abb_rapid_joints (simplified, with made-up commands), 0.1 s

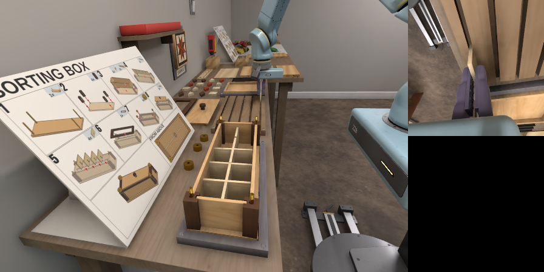R joints 33 43 -9 110 5 33 30, 436 -309 35, 0 0 -100, 100 0 0, 4. Torso joints 528. Base. Camera 443 574 297, 23 -86 -46, -97 -22 -7
MoveAbsJ [32.6,42.8,-9.3,109.6,5.1,33.4,29.9], v10, fine, tool0;
g_MoveTo 3.5;
Set_torso [528.0];
Set_base [0.0,0.0,0.0];

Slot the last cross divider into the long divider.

MoveAbsJ [32.5,41.8,-9.6,109.7,4.7,34.3,29.7], v50, fine, tool0;
g_MoveTo 0.0;
